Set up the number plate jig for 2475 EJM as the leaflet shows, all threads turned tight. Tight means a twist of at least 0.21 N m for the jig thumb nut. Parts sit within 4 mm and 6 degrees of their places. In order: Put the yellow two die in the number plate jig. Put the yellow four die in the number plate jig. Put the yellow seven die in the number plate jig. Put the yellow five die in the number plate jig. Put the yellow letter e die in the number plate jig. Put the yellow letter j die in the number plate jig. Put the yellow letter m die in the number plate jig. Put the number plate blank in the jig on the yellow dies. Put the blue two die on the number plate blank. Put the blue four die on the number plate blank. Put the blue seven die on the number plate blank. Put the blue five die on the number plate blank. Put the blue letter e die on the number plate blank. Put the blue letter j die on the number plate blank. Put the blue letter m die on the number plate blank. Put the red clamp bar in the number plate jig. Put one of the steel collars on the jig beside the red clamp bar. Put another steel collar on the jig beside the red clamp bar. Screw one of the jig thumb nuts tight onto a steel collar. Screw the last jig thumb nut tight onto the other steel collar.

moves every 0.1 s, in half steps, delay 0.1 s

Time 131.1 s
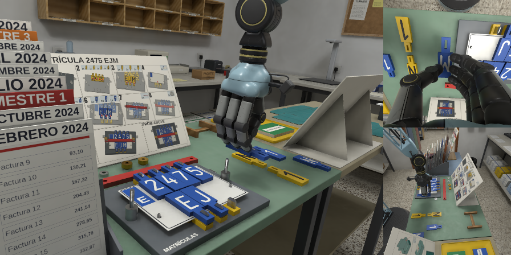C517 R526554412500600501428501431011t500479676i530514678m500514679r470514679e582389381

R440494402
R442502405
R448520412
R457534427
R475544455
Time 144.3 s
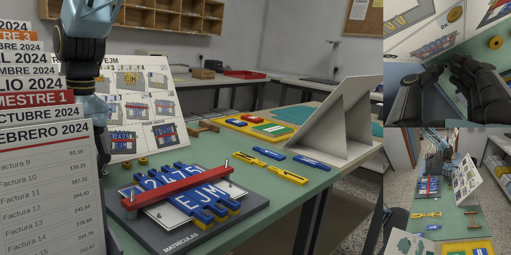C517 R441577404499600501598500521012t500481676i530517678m500517678r470517678e501436336

hold
Ri500497500m500496500r500497500
Ri500495500m500495500r500495500
Rm500495500
Ri500495500m500499500r500495500
Ri500495500r500495500
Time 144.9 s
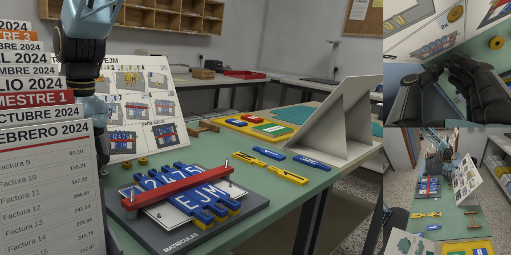C517 R442577405499600501598500521009t500481676i530512678m500513678r470512678e501436336

Ri500495500r500495500
Rt500501500i500500499m500498500r500500499
Rt500504499i500500499m500496499r500500499
Rt500505498i500500499
R500494500
R500486500r500499500
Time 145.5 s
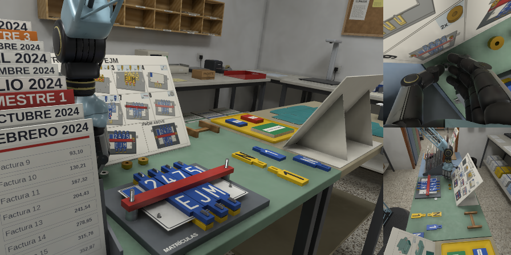C517 R442577405499600501598500521005t500484675i530509677m500512678r470509677e501436336

R500476500
R502470500t500501500
R502466500t500497502i500501501m500500501r500501501
R500468500t500501502i500498501m500497501r500498501
R500474500
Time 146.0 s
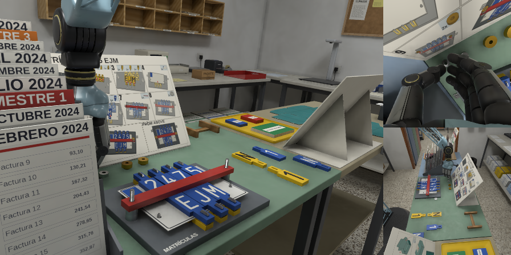C517 R442571405499600501598500521002t500484675i530509678m500510678r470509678e503431334

R500482500t500504500r500498500
Rt500505500
Rt500505500
Rt500502500i500499500m500497499r500499500
Rt500503498i500498499r500498499
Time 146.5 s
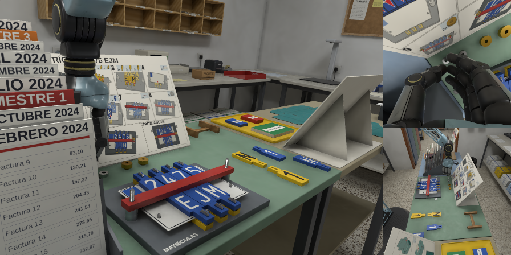C517 R442568405499600501598500521000t500488676i530505677m500508679r470505677e504430334

Rt500502498
Rt500500499i500502500m500499499r500502500
Rt500496500i500507501m500504499r500507501
Rt500494500i500511501m500508499r500511501
Rt500494500
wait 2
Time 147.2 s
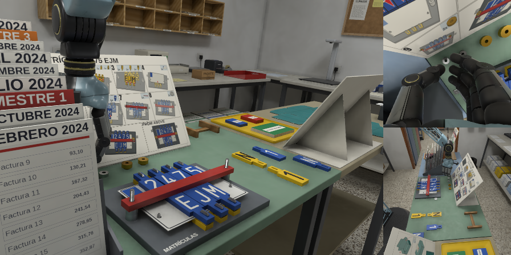C517 R442568405499600501598500521010t500482676i530516678m500516678r470516678e504430334

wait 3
R515490506
R531482507
R552470504
R565466494
R564462471498500500500
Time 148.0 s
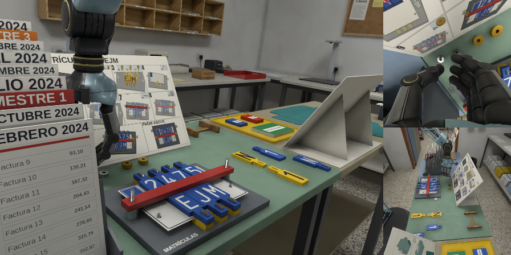C517 R449564405499600501598501521011t500481676i530516678m500516678r470516678e508422334

R552466450
R531474445498500498500
R516482456
R505492479
R502498492
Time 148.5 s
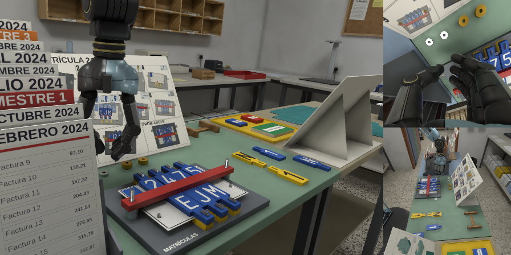C517 R459557394499600500598500521011t500481676i530516678m500516678r470516678e513411327

hold
hold
R498488508
R496482518
R490494537
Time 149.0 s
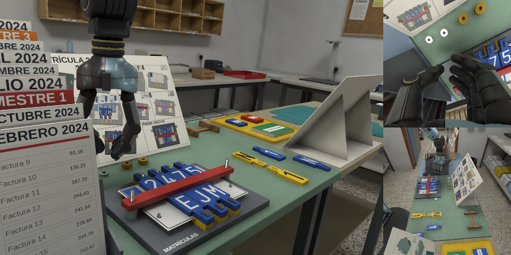C517 R458555396500600500598500521011t500481676i530516678m500516678r470516678e513411327

R480516553498500502500
R459536554496500501500
R441544542494500501500
R437548516496498501500
R442546501497498503500
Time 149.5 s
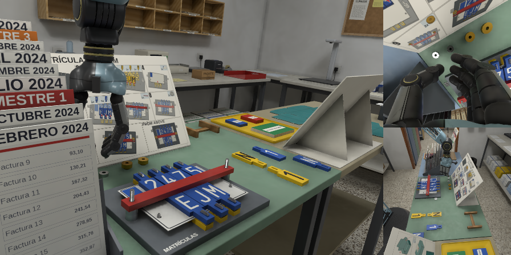C517 R447563406500600496598501521011t500481676i530516678m500516678r470516678e507425337

R461540493
R479532495
R493520496500500502500
hold
hold
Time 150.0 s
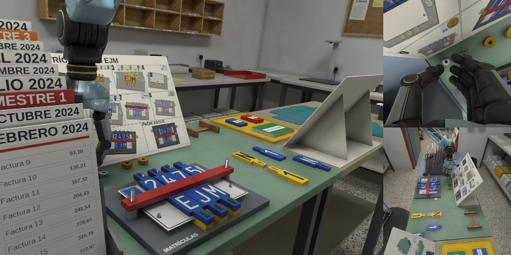C517 R441570405499600495598502522011t500481676i530516678m500516678r470516678e504432339

hold
R500500500
R500504500502500500500
R500512500504502501500
R500520498506502501500
R500526500504500501500
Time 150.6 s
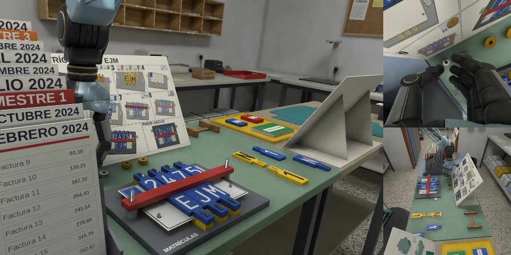C517 R441572405498600498598502521011t500481676i530516678m500516678r470516678e504433338

R502524498
R502518500
R500512500
R500508500
R500506500
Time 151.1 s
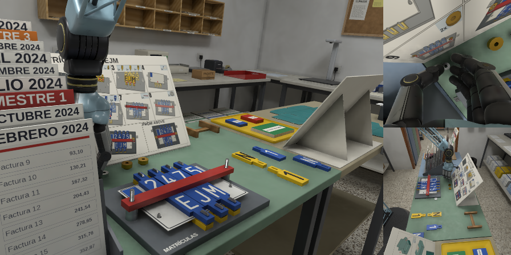C517 R441577405498600498598502521011t500481676i530516678m500516678r470516678e502435339

hold
Rt500501500i500497500m500498500r500498500
Rt500504500i500494500m500495500r500494500
hold
Rt500504500i500494499m500495500r500494499
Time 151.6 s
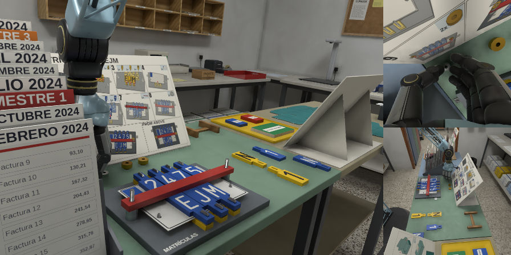C517 R441577405498600498598502521006t500484676i530512679m500513678r470512679e502436339

Rt500505500i500494499m500499500r500494499
Ri500496500m500501500r500496500
Rt500505500
Rt500501500m500498500r500501500
Rt500503499i500498499m500496499r500498499
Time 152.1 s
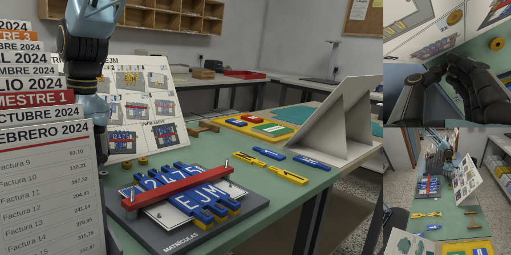C517 R441577405498600498598502521000t500489676i530507678m500512678r470507678e503435339

Rt500504498i500497499m500495499r500497499
R500500500
R500496500
R500490500
R502482500
R502472500
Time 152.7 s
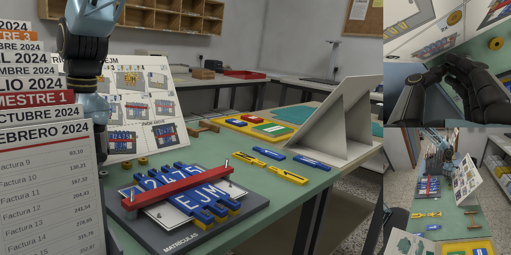C517 R441574405498600498598502521000t500490675i530504677m500511678r470504677e503434338

R502468502
R500466502
R500470500
R500476500
hold
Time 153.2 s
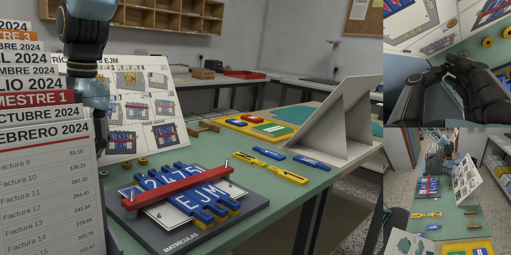C517 R442567405498600499598502521000t500490675i530504677m500511678r470504677e505429337

R500496500
hold
hold
hold
R518496504
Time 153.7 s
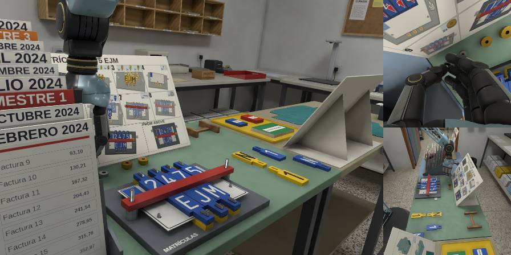C517 R441567405498600498598502521000t500490675i530504677m500511678r470504677e505429337

R536490506
R561482502500500498500e518462492
R577478493e524448483
R587476471501498496500
R587474452501498496500
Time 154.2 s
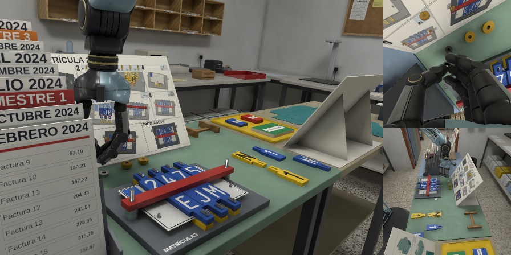C517 R457563404499600499598501522000t500490675i530504677m500511678r470504677e510418334

R578474429501498496500
R564476416501498494500
R550476405501498494500
R541478401501498494500
R530482402
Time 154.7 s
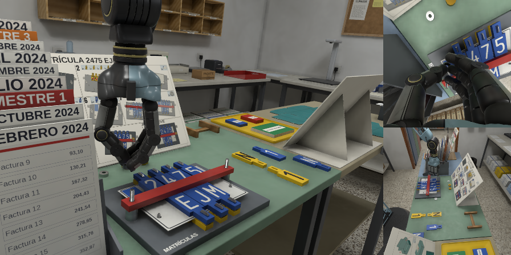C517 R473557382502600500597498523000t500490675i530504677m500511678r470504677e519403320

R522488411501498496500
R516500432501500496500
R510510455
R504510480
R501504494498500498500
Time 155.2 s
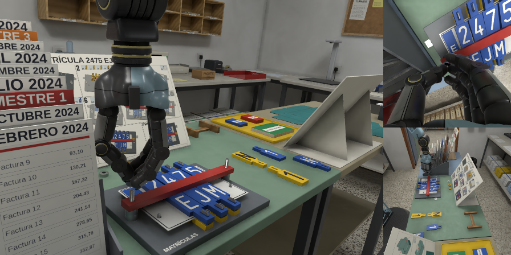C517 R477557367504600501597496524000t500490675i530504677m500511678r470504677e521399310

hold
hold
R500502500
R500504498
R500506498
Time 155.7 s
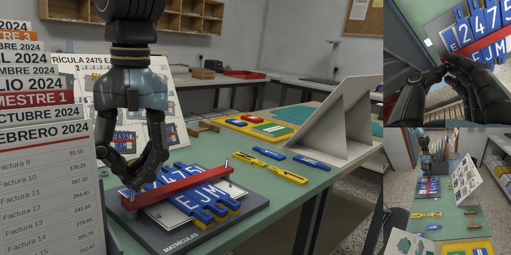C517 R476558367504600501597496524000t500490675i530504677m500511678r470504677e521399310

R502506498
R502510500
R500512500
R500512500
R500512500
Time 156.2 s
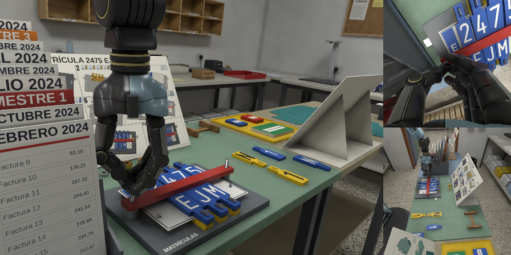C517 R476560366504600501597496524000t500490675i530504677m500511678r470504677e519401311

R502508500t500500499i500503500m500498499r500503500
R500506500t500495501i500508501m500502500r500508501
Rt500492501i500512501m500505500r500511501
Rr500509501
hold
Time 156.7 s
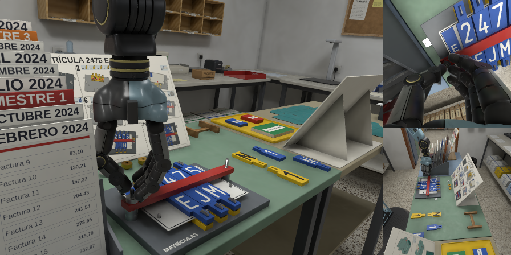C517 R476562366504600501597496524009t500483676i530515678m500515678r470515678e519401311

hold
R500488508r500501500
R499480522t500499500
R495484550500496502500
R489496573500494502500
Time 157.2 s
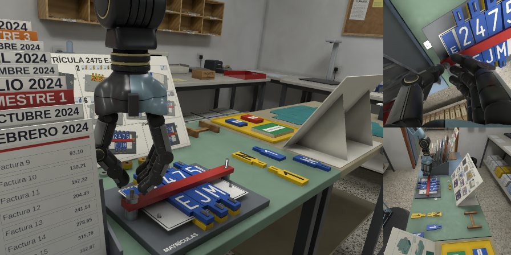C517 R476559371504600501597496525011t500482676i530516678m500516679r470516678e519401313

R481508592500492502500
R472512596500490502500
R464516596500488502500
R454518594499488504500
R447520588499488504500
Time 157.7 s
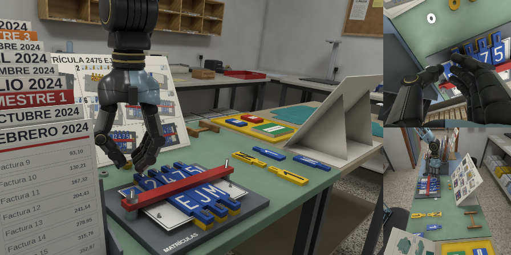C517 R467562397502600500594498534011t500481676i530516678m500516679r470516678e514410330

R440520583499490504500
R439522570499492504500
R442524558501492504500
R456524541
R470524524502498502500
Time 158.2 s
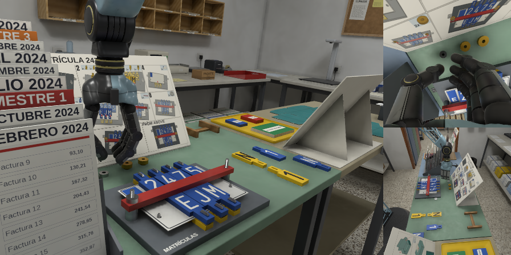C517 R454568412501600500591499540011t500481676i530516678m500516679r470516678e509425342

R486516509
hold
hold
hold
R500508500
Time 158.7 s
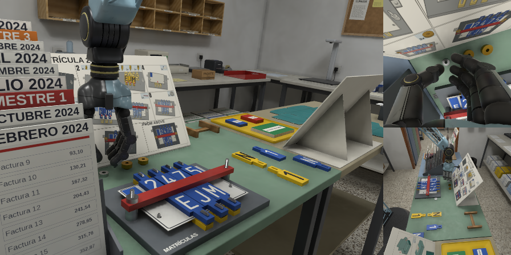C517 R452570413500600500591500540011t500481676i530516678m500516679r470516678e508428344

R500518498500500502500
R502524498
R502524500
R502520500
R500516500
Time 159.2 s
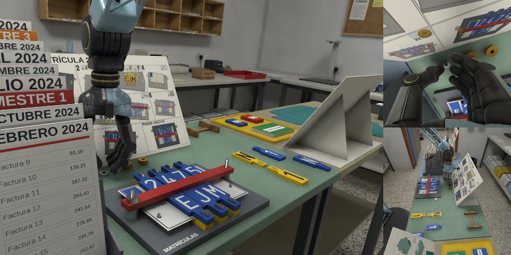C517 R452575413500600500591500540011t500481676i530516678m500516679r470516678e507430345

R500510500
R500508500
hold
hold
Rt500502500i500498500m500497500r500498500
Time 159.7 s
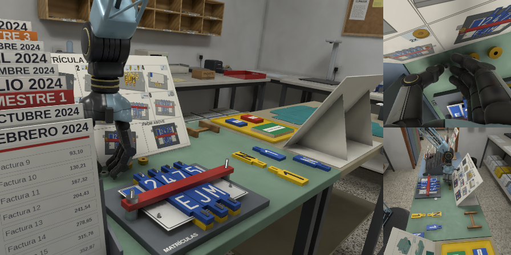C517 R452577413499600500591501540011t500482676i530516678m500516679r470516678e507432345

Rt500505500i500495500m500494500r500495500
Rt500505500i500495500r500495500
Rt500505500i500494500m500494500r500494500
Rt500505500i500494500m500495500r500494500
Rt500505500
Rt500503499i500498499m500497499r500498499
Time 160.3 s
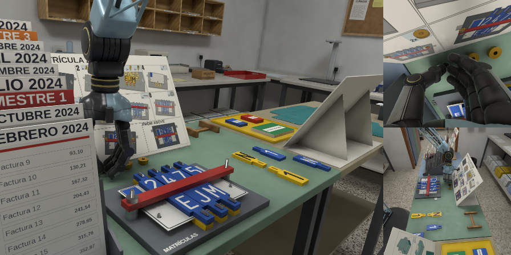C517 R452577413499600500591501540000t500487676i530509679m500509679r470508678e507431345

Rt500505498i500498499m500496498r500498499
Ri500499499r500499499
R502496500
R502490500
R500480500t500505498i500499500m500495498r500499500
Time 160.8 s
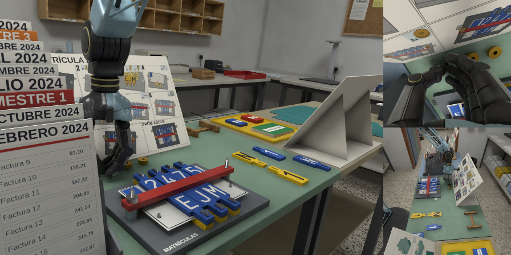C517 R452576413499600500591501540000t500489676i530506677m500509679r470506677e507431345

R500474500
R500468500
R502466500
R502468500
R502476500
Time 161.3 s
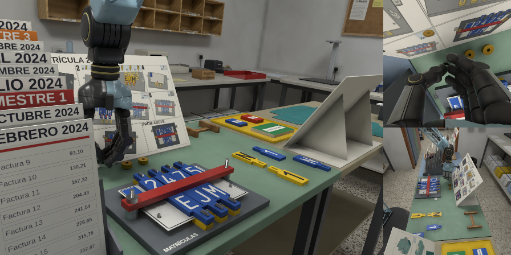C517 R452568413499600500591501541000t500489676i530506677m500509679r470505677e509426344

hold
hold
hold
R516494500e502492492
R537488500e510478492
R562484498500498500500e524460495
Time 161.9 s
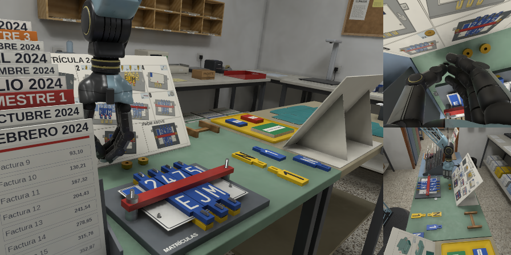C517 R455566413499600500591501541000t500489676i530506677m500509679r470505677e510423342

R580482498500498498500e531450501
R595482497
R603478497
R609480498501498496500
R609478498
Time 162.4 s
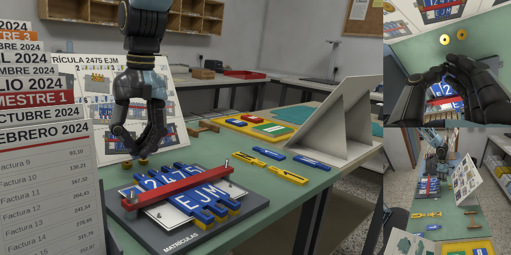C517 R476562413500600501591500541000t500489676i530506677m500509679r470505677e520409343

R608480496501498496500
R608480496501498496500
R610480496
R607482498499498496500
R603486499
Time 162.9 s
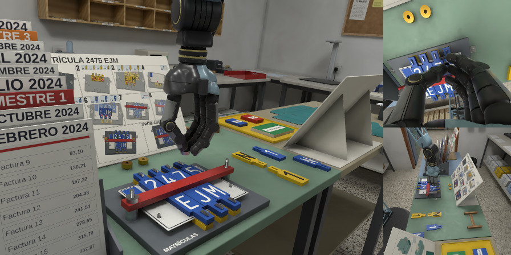C517 R507556412502600502590497543000t500489676i530506677m500510679r470505677e533396345

R591490498
R568500497500500498500
R545510500
R521512499
hold
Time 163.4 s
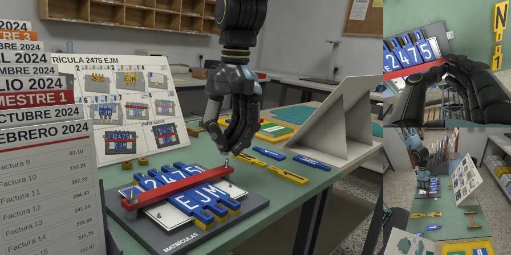C517 R523557412503600502590497544000t500489676i530506677m500510679r470505677e539392348

hold
R500498500500500498500
R502500502
hold
hold
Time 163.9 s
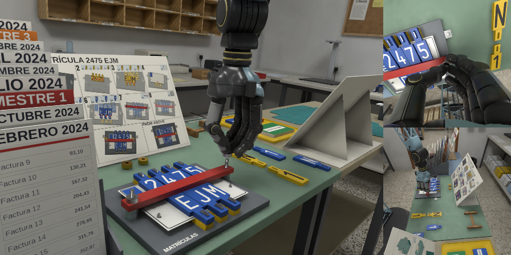C517 R523557412504600502590496544000t500489676i530506677m500510679r470505677e539392348

hold
R500504498
R502508498498500502500
R502514498
R502516500
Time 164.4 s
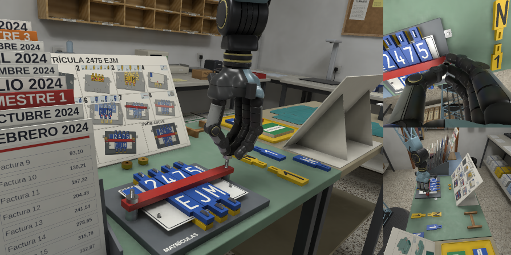C517 R523559411503600501590497544000t500489676i530506677m500510679r470505677e539393350

R500514500
R500512500
R502508500t500502498i500503500m500497498r500503500
R502506500t500496500i500507501m500503499r500508501
Rt500493500i500510501m500506499r500510501
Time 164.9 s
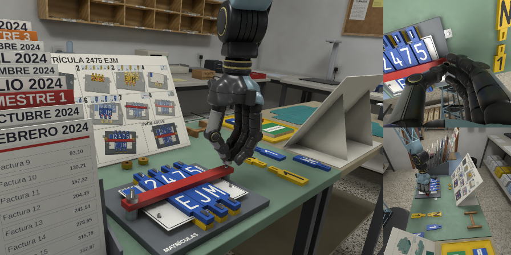C517 R523561411503600501590497544000t500488675i530510678m500511678r470510678e538395351

Rm500507500r500508501
Rt500494500i500505500r500505500
Rt500497500
R500498500
R496484501t500496500i500504500m500504500r500504500
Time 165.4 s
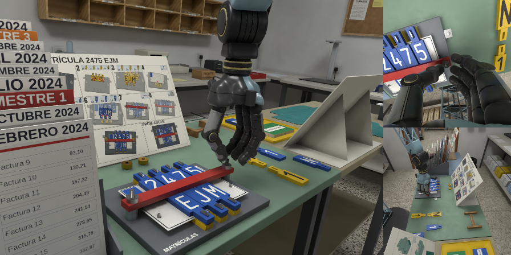C517 R523561411503600501590497544012t500481676i530516678m500517678r470516678e538395351

R487470505t500493500i500507500m500507500r500507500
R462470516500506500500t500490500i500510500m500510500r500510500
R432482530500510500500t500490500i500510500m500509500r500510500
R409500541500514500500
R400514543500518502500
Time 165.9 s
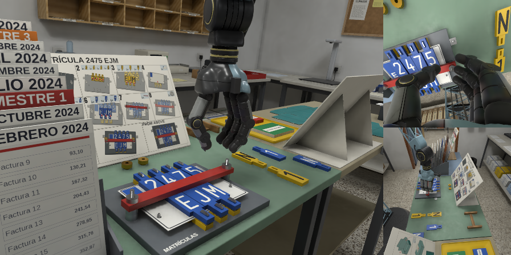C517 R511556417503600501592497538034t500470676i530528678m500528678r470528678e533397348

R400520545499522504500
R400524545501522504500m500501500
R400526543502522502500
R400528541501522504500
R407528540501520504500
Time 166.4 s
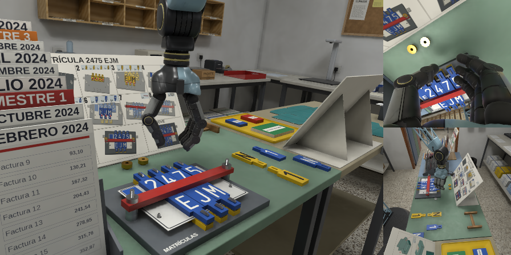C517 R485562428502600500598498519037t500469676i530529678m500529678r470529678e519415351

R419530539501516504500
R440530527502510502500
R463528516502506502500
R484518507
hold
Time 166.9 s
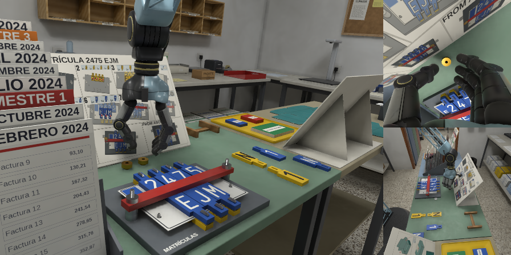C517 R471570434501600500599499511037t500469676i530529678m500529678r470529678e512428354

hold
R500498500
R500502500
R502514500
R502528500500498500500
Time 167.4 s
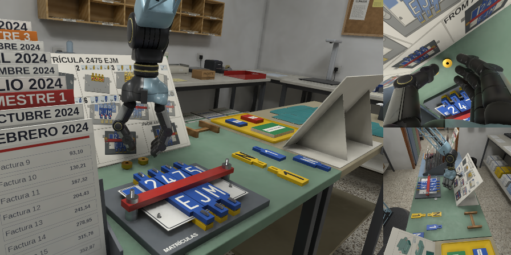C517 R471571434500600500599500511037t500469676i530529678m500529678r470529678e512428355

R502532500
R500528500
R500520500
R500514500
R500510500
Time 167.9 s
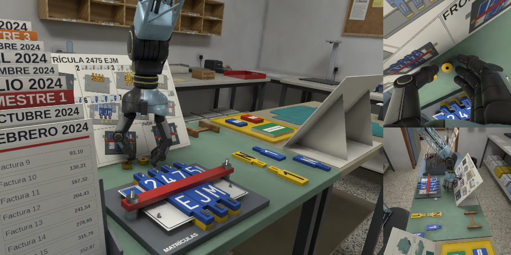C517 R471577434500600500599500511037t500469676i530529678m500529678r470529678e511432357

R500508500
hold
hold
Rt500502500i500498500m500498500r500498500
Rt500505500i500495500m500494500r500495500
Rt500509500i500491500m500491500r500491500
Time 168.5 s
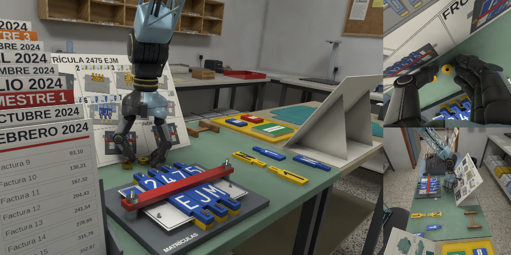C517 R471578434500600500599500511033t500470676i530527678m500527678r470527678e511433357

Rt500505500i500495500m500494500r500495500
Rt500505500i500495500m500494500r500495500
Rt500505498i500498499m500496498r500498499
Rt500517493i500492497m500490496r500492497
Rt500527488i500487495m500484494r500487495
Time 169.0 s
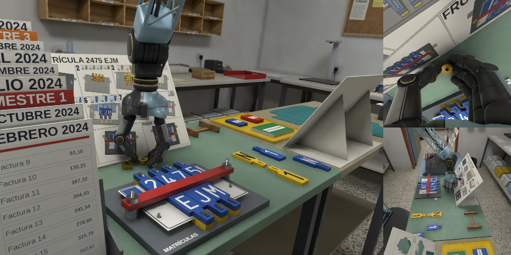C517 R471578434500600500599500512022t500477675i530519677m500523678r470519677e511433357

Rt500529486i500486495m500481493r500486495
Rt500524489m500475492
Rt500519492i500494499m500470490r500494499
Rt500514494i500498500m500474491r500499500
Rt500511496i500501501m500475492r500501501
